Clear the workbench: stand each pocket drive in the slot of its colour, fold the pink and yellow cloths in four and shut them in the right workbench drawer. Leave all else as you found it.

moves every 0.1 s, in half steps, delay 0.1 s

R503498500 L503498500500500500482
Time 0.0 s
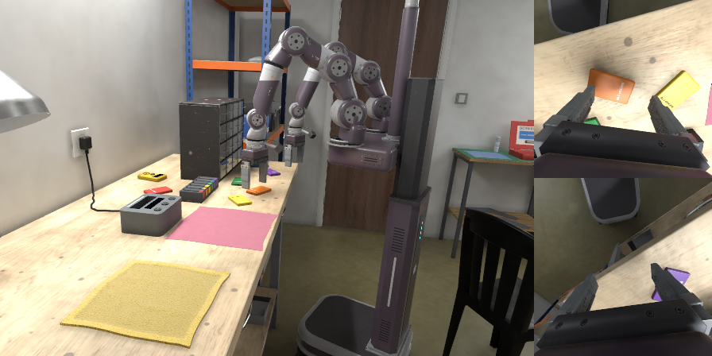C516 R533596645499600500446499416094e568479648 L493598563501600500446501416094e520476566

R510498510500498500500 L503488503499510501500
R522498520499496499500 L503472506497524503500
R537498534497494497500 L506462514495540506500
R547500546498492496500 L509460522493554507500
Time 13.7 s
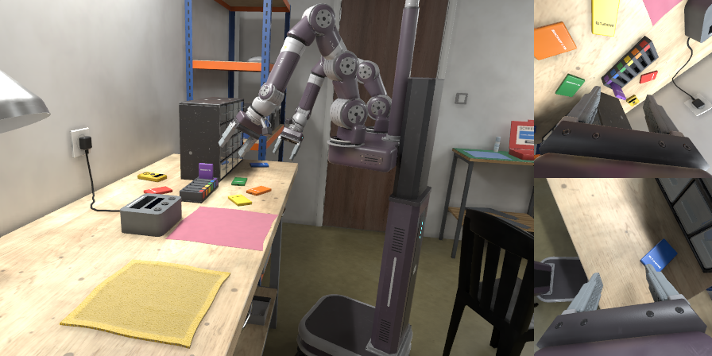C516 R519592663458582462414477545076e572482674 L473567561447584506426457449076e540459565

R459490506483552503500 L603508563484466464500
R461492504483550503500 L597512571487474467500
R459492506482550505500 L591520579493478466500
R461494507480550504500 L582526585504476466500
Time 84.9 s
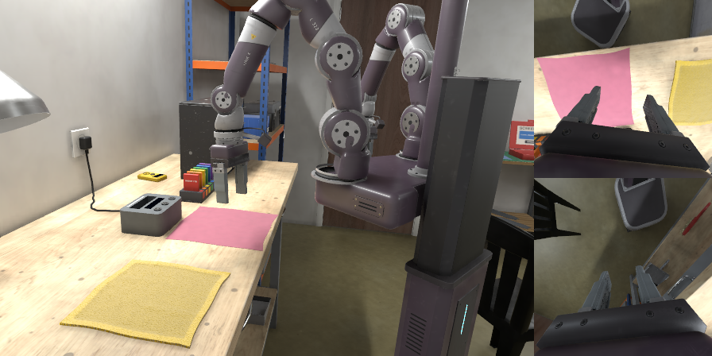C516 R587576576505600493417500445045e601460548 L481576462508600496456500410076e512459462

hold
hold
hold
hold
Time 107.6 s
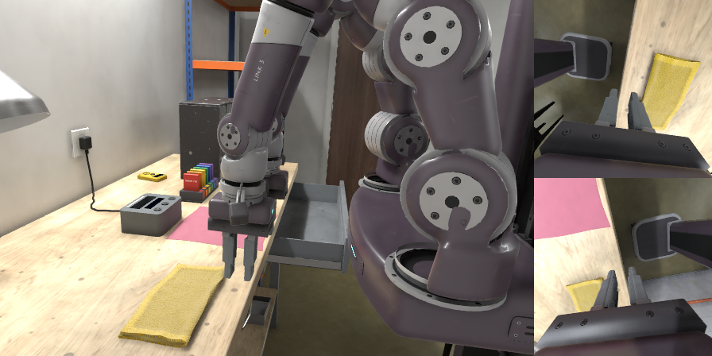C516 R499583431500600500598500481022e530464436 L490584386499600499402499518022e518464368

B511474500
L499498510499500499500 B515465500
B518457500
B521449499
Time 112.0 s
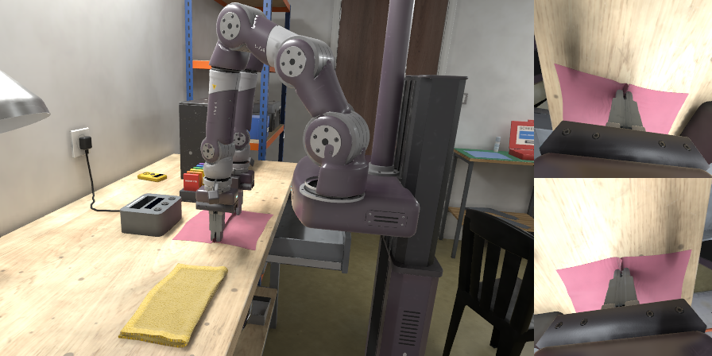C516 R479605512499600500598501482002e495480514 L471606466500600500401500516003e485480457

hold
R506488500500500497500 L504488498
R510466498498500496500 L511466497500500497500
R524438495498500493500 L524438495500500492495
R541416491498500487500 L544416491497500486500
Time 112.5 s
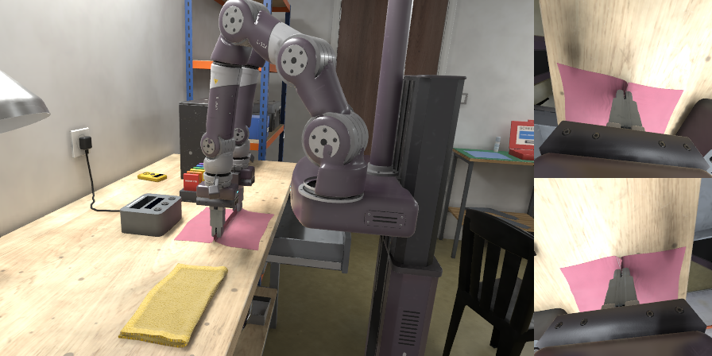C516 R480600512501600499598499482002e497477514 L472601465502600500401502516002e487477456

R559402486498500482500 L562402486497500483500
R570398483496500480500 L573398483495500482500
R577408482496500480500 L579406483495500482500
R577422482496500480500 L577422482495500482500
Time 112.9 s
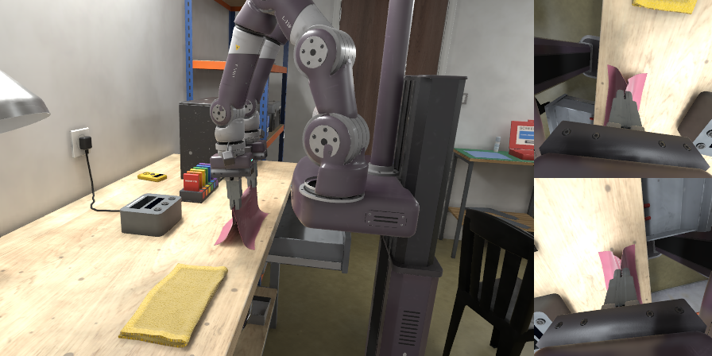C516 R493579509512599497598488482002e515463515 L485580463512599497402512516002e502463447

R559448486497500483500 L559448486498500485500
R532476495497500489500 L532476492497500489500
R496518502498500493500 L494518500497500492500
R465552508 L465552508
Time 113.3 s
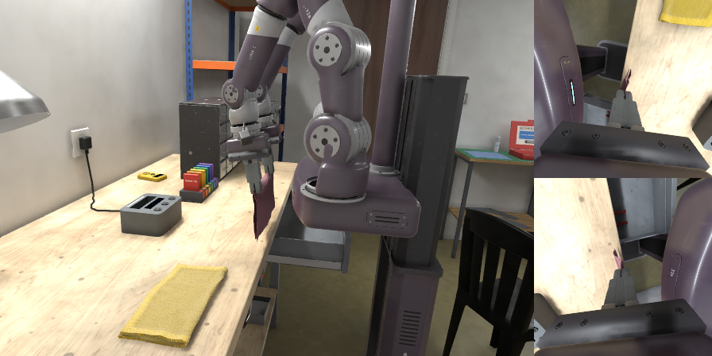C516 R503571506521598495596479483002e528457516 L495572460521598495403521515002e514456441

R445568512498500496500 L444568513500500497500
R438570514498500496500 L435570514500500497500
R434568515 L433568514
R430562517500500500500 L430564514500498500500
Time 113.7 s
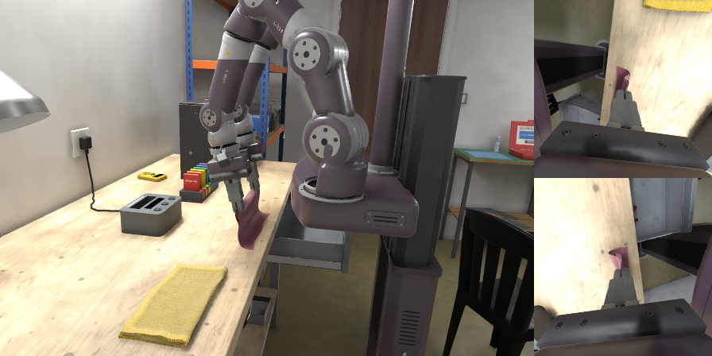C516 R491585509525597494595474483002e509466515 L483586463525597494405526515002e497466449

R429556518500500500500 L426556516499498499500
R427550517501500499500 L423550516
R427542517 L423540516500500500500
R430532517 L428532515
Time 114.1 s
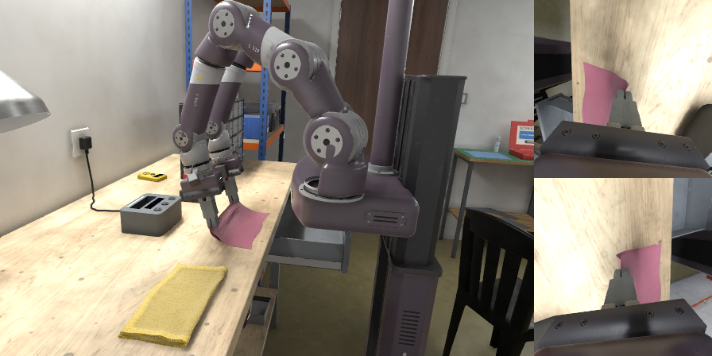C516 R476597512527596494594472483002e493479517 L468598467527596494405528514002e482479454

R441520514 L440520512
R455510510 L456508509
R478502506 L475500504
hold
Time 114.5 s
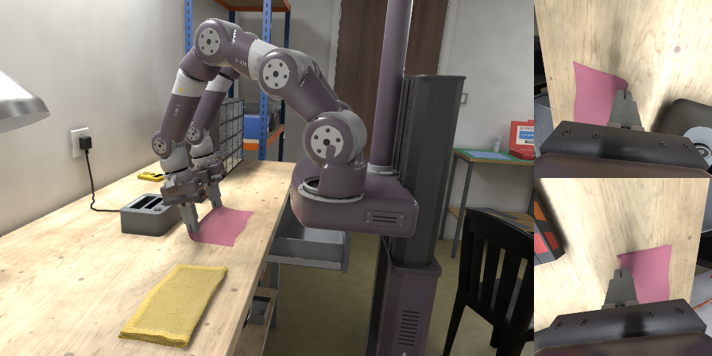C516 R464601515527596494595472483002e485487519 L456602469527596494405528514002e475488456

R500498500500500500500
hold
hold
R501498501500500500520 L501500499500500500520
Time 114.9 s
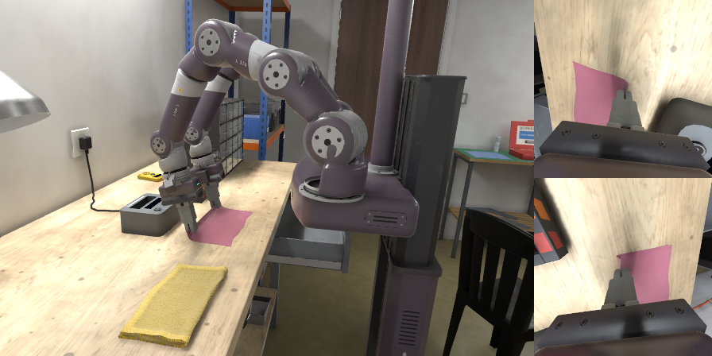C516 R463601515527596494595472483002e485488519 L455602469527596494405527514002e474488456

hold
R503498500
hold
R501496499 L501494501
R497480500 L496478502
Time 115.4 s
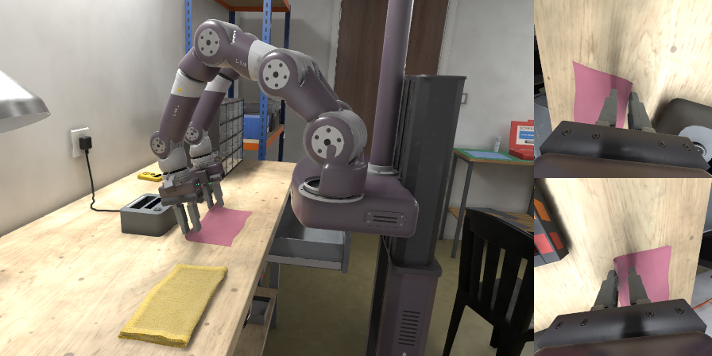C516 R463601515527596494595472483022e485488519 L455602469527596494405527514022e474488455

R492460500500502500500 L492458500
R491438497501512501500 L491434495499492501500
R495426493506524503500 L495418482497480503500
R499432480510540504500 L501416455496462507500
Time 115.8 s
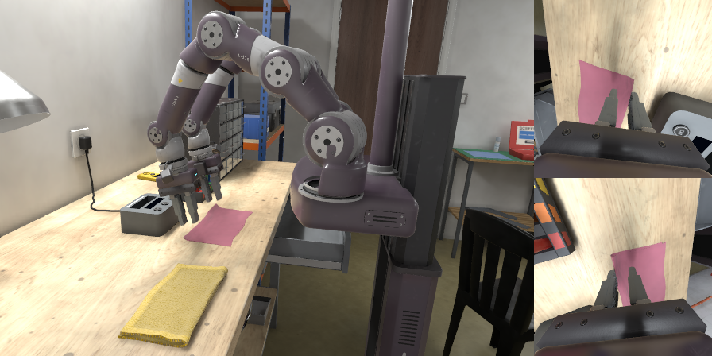C516 R462594515526596494594473480022e488483520 L453594469526596495404527512022e477483454

R504446469512552505500 L507428428495446509500
R507458460513558507500 L511444406495438509500
R510468457513560507500 L512460396492438509500
R510476457513560509500 L514472390492438509500
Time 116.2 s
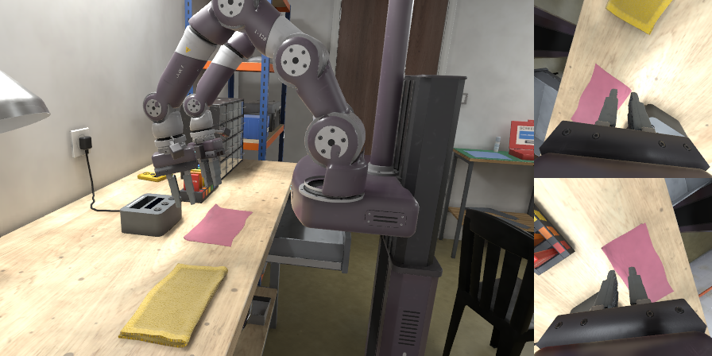C516 R462581510520598493582480446022e496473517 L454579455521598500405521477022e486470441

R508480459512560511500 L514480388492440509500
R510482457510560510500 L516486386492440509500
R511484459509560511500 L518492386492440509500
R511486461507560510500 L518496386490440510500
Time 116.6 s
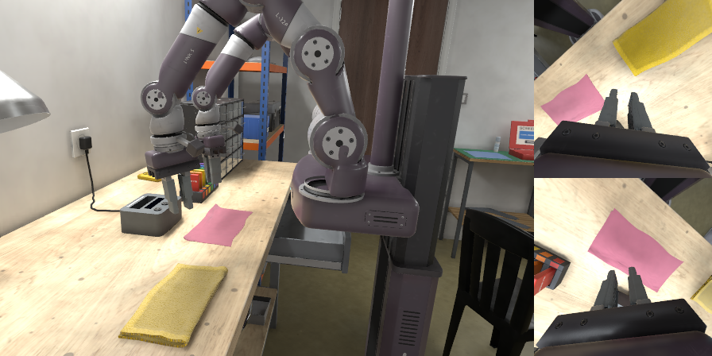C516 R464577500510599495551491414022e503468512 L457574432513599504424513436022e494463428

R510488466506560508500 L520498387490440510500
R509494470506558508500 L519502395492442509500
R509498476505554507500 L518506405492446509500
R506502484503544503500 L513510430493456507500
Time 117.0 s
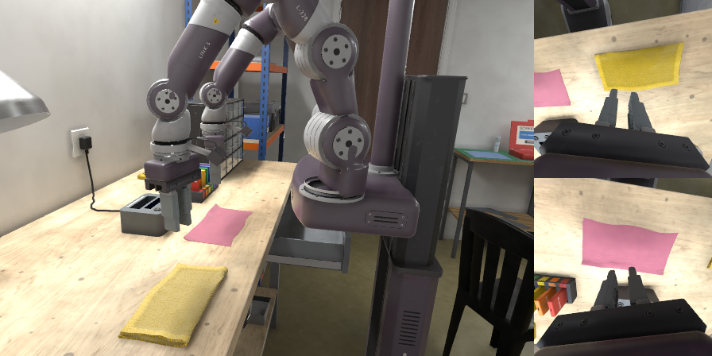C516 R466575492502600499509498400022e508466507 L460574408505600503458505409022e499461418

R503504494501532501500 L510510460495468506500
R503504500500518500500 L505506483494482503500
hold
hold
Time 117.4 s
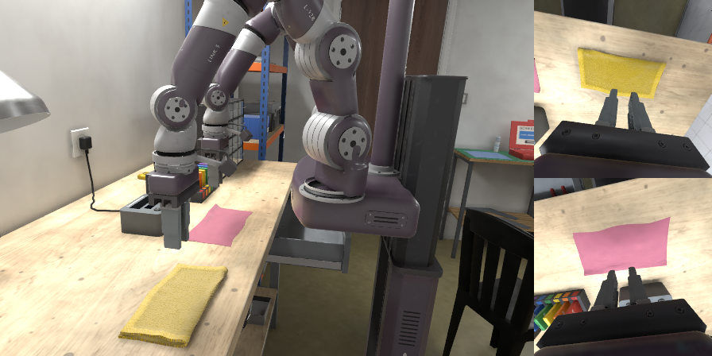C516 R467576490500600500484500401022e509466506 L462576398500600501481501402022e500462413

hold
hold
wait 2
L503496503
hold
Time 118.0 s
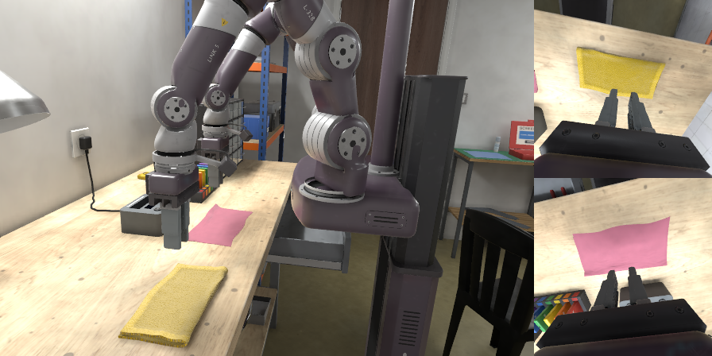C516 R467576490500600500484500401022e509466506 L462576398500600500482500402022e500462413

hold
hold
R503580500501504501523 L506518505501502501528
R504652498501506501500 L509544508
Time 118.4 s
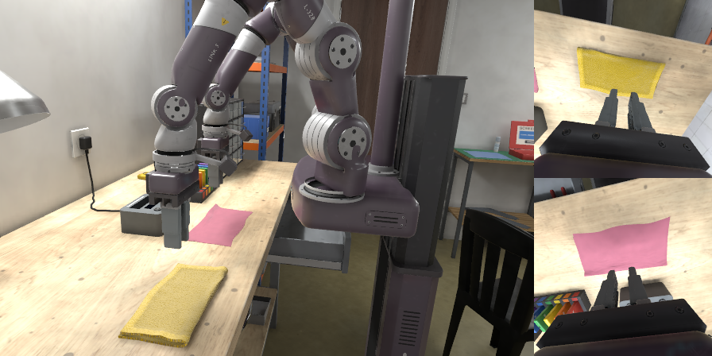C516 R466577490500600500484500401023e509466506 L462576398500600500481500402027e500462413

R504640498 L509586508500502500500
R503586500499502501500 L507616507500504500500
R504550501 L507604507
R506532503 L507572504
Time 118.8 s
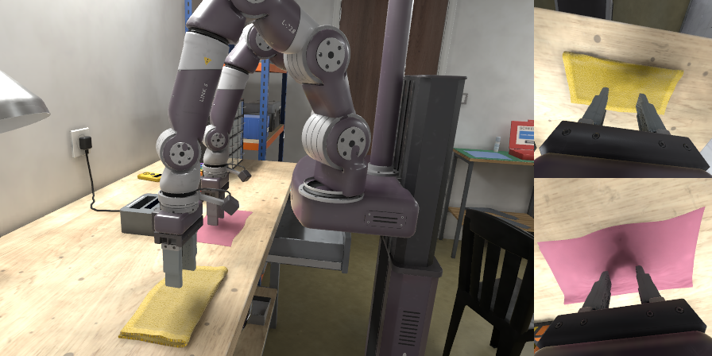C516 R467603489501600500481501402045e494482500 L464596400501600501479501402050e489471409

R506520503 L506544503e464534486
R501500501 L501476501500500500500
hold
R501498501
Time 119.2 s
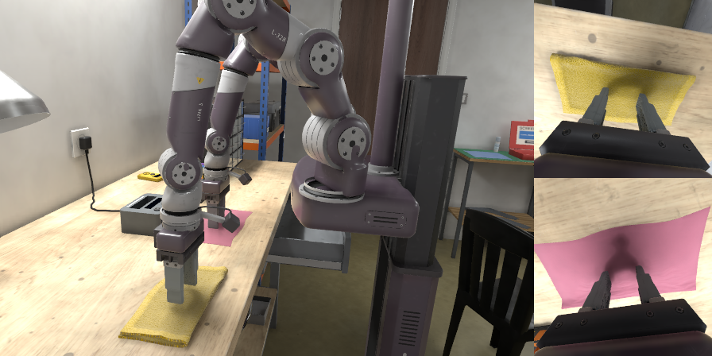C516 R467604489500600500481500402045e493483500 L464599399500600501479501402050e484477407

hold
L501498501
R501500501 L501506501
R503504503 L501520501499500501500
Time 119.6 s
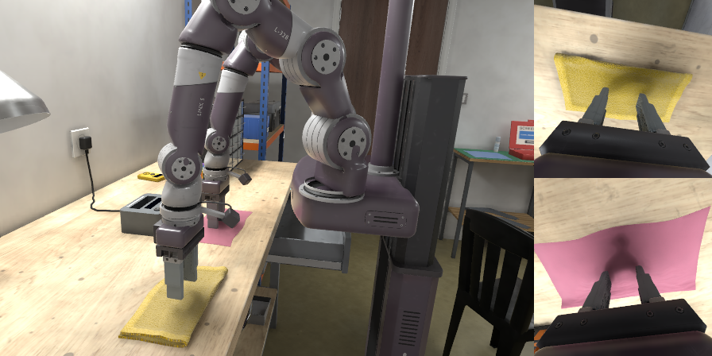C516 R467604489500600500481500402045e493483500 L464599400501600501479501402050e485475408

R506508503 L500528500
R506512503500500500497 L500526500
R504516504500500497490 L501522501
R504520504 L501516501
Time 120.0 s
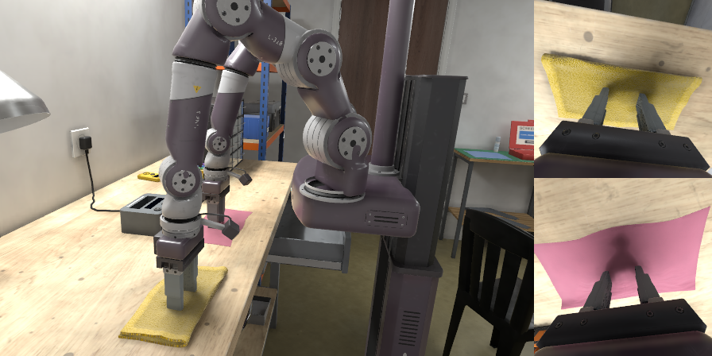C516 R467604489499600500481499402036e493484500 L464605399500600500479500402050e481479406

R506520503501500499509 L501516501
L501516501
R503522503
hold
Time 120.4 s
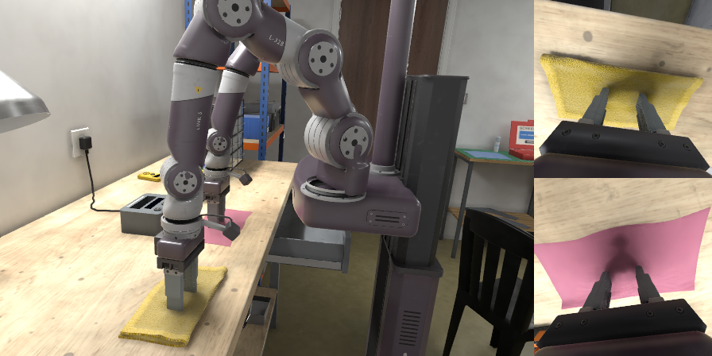C516 R467604489499600500481500402044e493484500 L464605399499600500479500402050e481480406

hold
hold
hold
R503522503501500499490 L501516501499500499490
R503522503501500499490 L501516501499500499490
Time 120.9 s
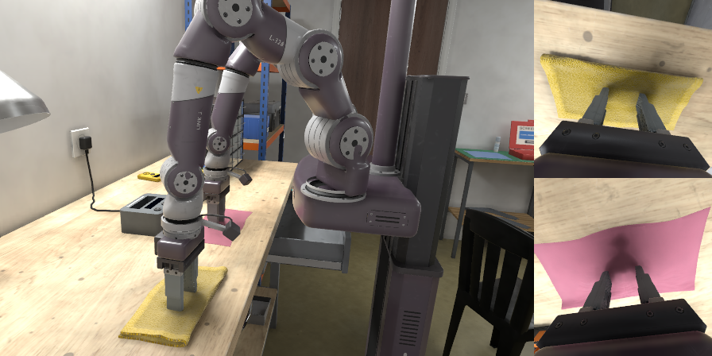C516 R467604489499600500481500402041e493484500 L464605399499600500479500402049e481480406

R504522501500500497490 L501516501500500497490
R504522501500500497490 L500516500501500499490
R503522503501500499490 L500516500500500500490
R504522501501500499490 L501516499499500499490
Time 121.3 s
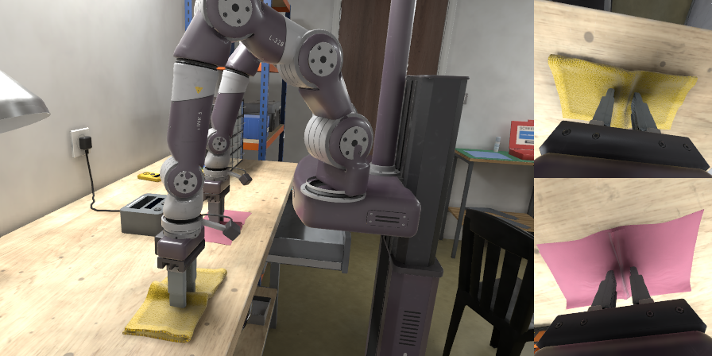C516 R467604489499600500481500402019e493484500 L464605400499600500479500402024e481480406

R504522501500500497491 L500516500500500497490
R503522503500500497491 L501516501501500499490
R503522503501500499494 L500516500500500500492
R503522503501500499494 L501516501499500499493
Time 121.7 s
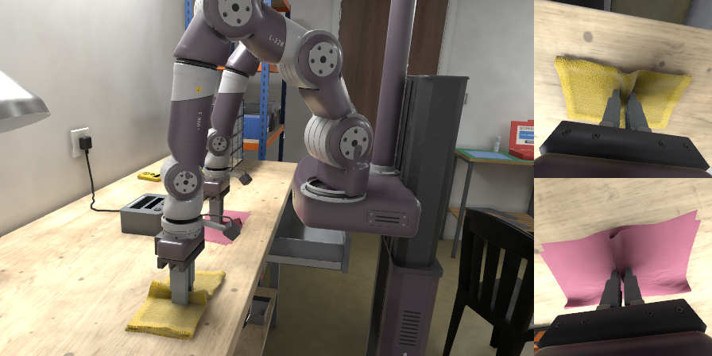C516 R467604489499600500481499402006e493484500 L464605399499600500479500402010e481480406

L501516501500500497495
L501516501501500499495
L501516501501500499495
hold
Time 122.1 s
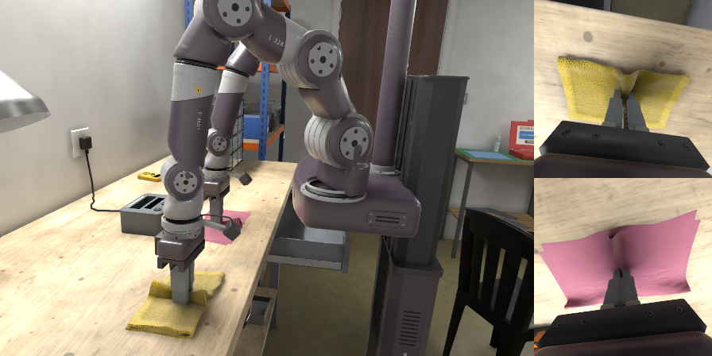C516 R467604489499600500481499402004e493484500 L464605399499600500479500402010e481480406

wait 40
R503518503 L501514501
R503512503 L501508501
R503500503 L501498501
R503480503 L501480501
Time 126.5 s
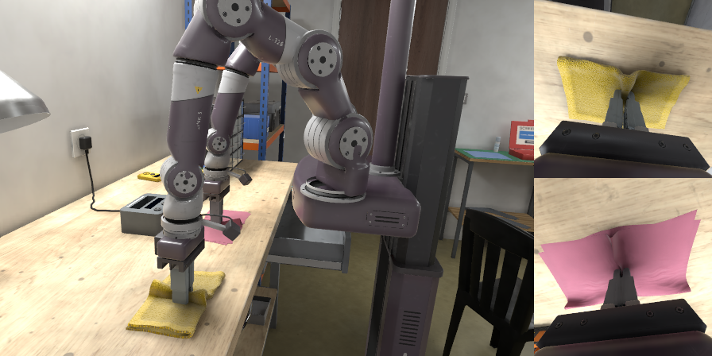C516 R467604489500600500481500402003e493484500 L464604399500600500479500402009e481480406

R501460501 L501462501
R504446501 L503448503
R506454503 L506452503
R503476503
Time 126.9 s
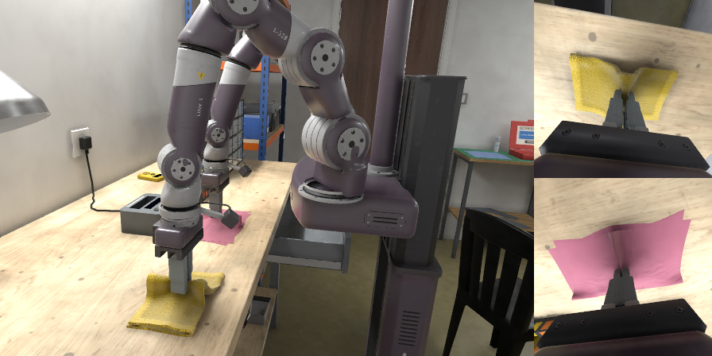C516 R467597489500600500481500402002e497478501 L463598399500600500479500402009e486474408

L500494500
hold
hold
hold
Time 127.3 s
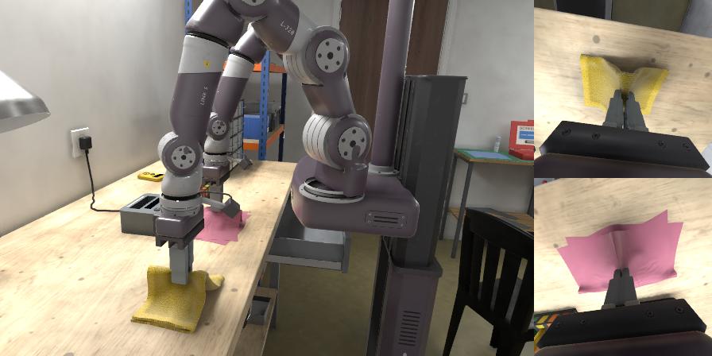C516 R467594490500600500481500402002e499476502 L464594399500600500479500402009e488472409

hold
R506502503 L503500503
hold
L503500503
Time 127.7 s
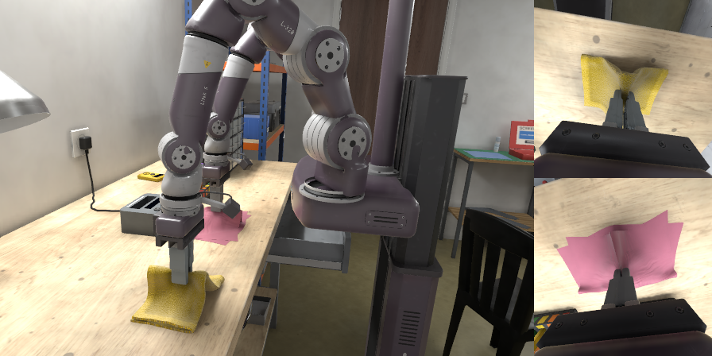C516 R467594490500600500481500402002e499476502 L464594399500600500479500402009e488472409

hold
hold
R501516501
R501532501
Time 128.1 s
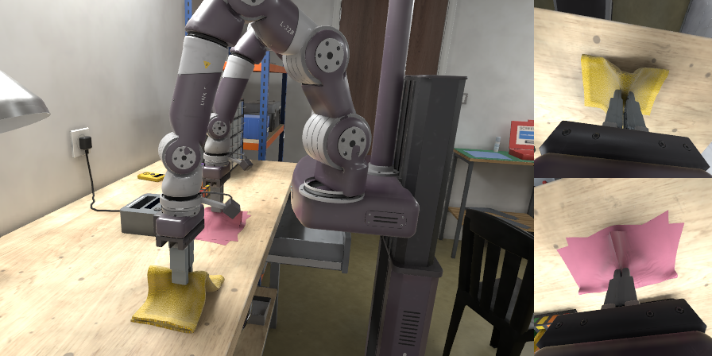C516 R467595490500600500481500402002e498476502 L464595400500600500479500402009e488472409

R501538501
R501534501499500501500
R504526501
R504518501
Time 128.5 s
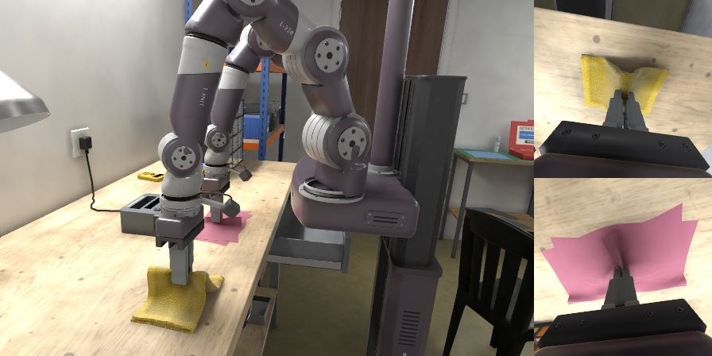C516 R467603490500600500481500402002e494482500 L464595400500600500479500402009e488472409

R501510501
R500506500
hold
R501504501
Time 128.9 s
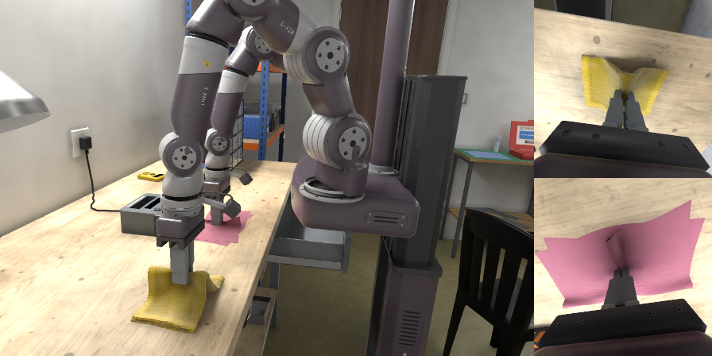C516 R467604490500600500481500402002e493484500 L464595400500600500479500402009e488472409

hold
hold
R501504501500500500540
R501504501500500500540
R501504501500500500526
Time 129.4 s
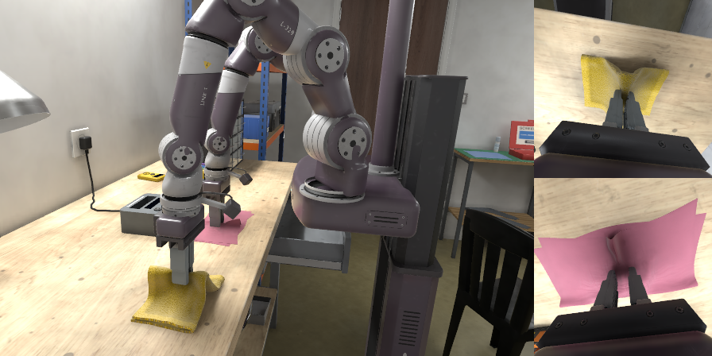C516 R467604490500600500481500402037e493484500 L464595400500600500479500402009e488472409

hold
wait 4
R503508500
R503512500
R504518501
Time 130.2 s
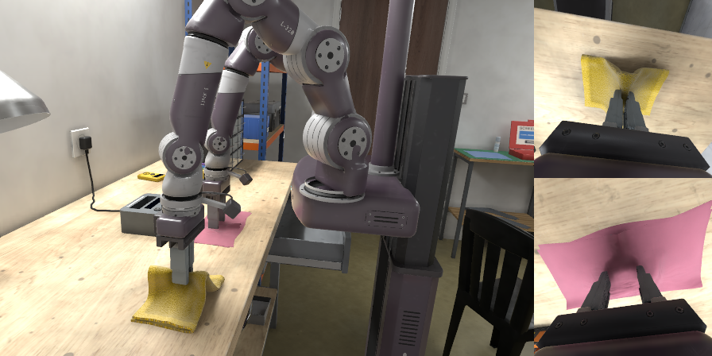C516 R467604490500600500481500402047e493484500 L464595400500600500479500402009e488472409

R504522501
R504524501
R503528503
hold
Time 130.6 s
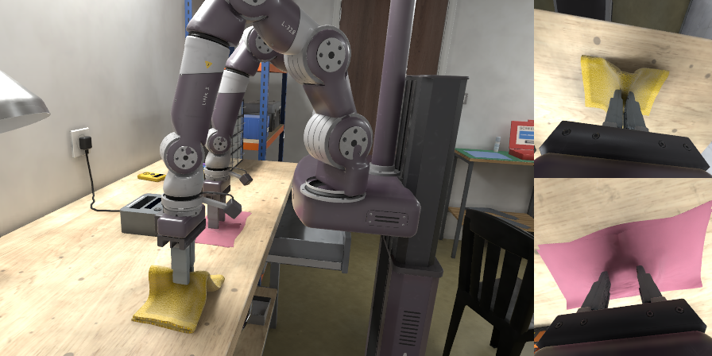C516 R467604490499600500481500402047e493484500 L464595400500600500479500402009e488472409

hold
hold
R504528501501500499490
R504528501501500499490
R504528504500500497490
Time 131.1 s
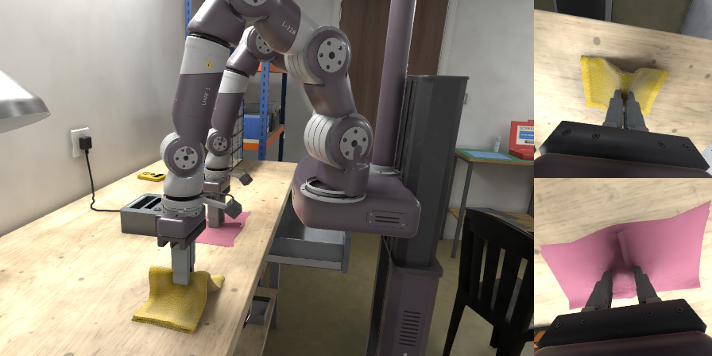C516 R467604489499600500481500402038e493484500 L464595400500600500479500402009e488472409

R504528504500500497490
R504528504500500500490
R504528504500500500490
R506528505500500497490
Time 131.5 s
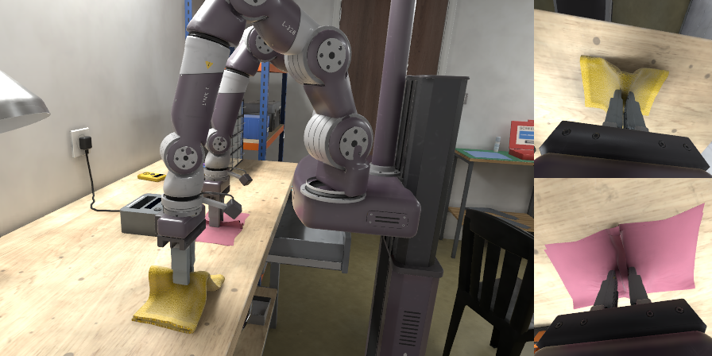C516 R467604489499600500481499402021e493484500 L464595399500600500479500402009e488472409

R504528504500500497490
R504528504501500499493
R504528504500498500494
R506528505499500499495
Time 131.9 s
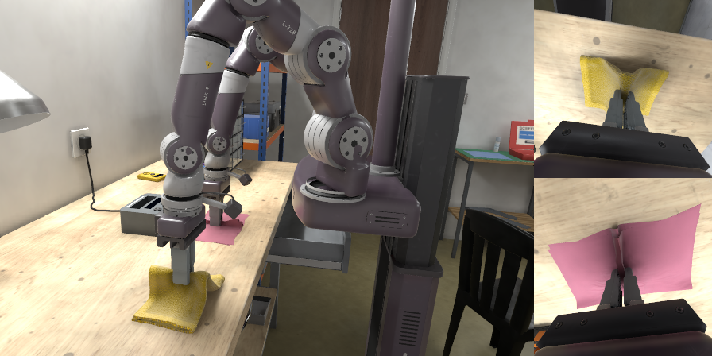C516 R467604489499600500481500402010e493484500 L464595399500600500479500402009e488472409

R506528505500500497495
R504528504501500499495
hold
hold
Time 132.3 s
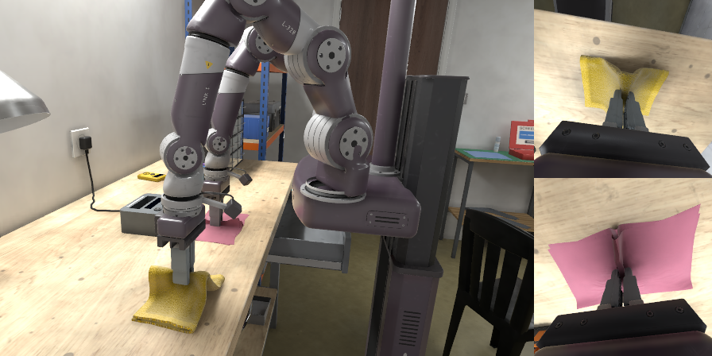C516 R467604489499600500481500402009e493484500 L464595399500600500479500402009e488472409

R504518504
R506508505
R504490504
R504468504
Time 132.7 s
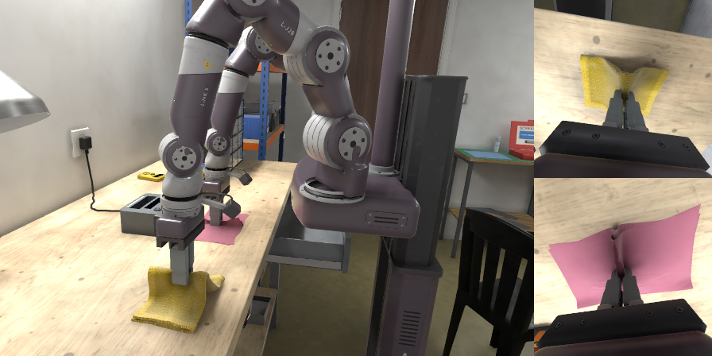C516 R467604489500600500481500402009e493484500 L464595399500600500479500402009e488472409

R503448503
R506448503
R504468501
R501488501
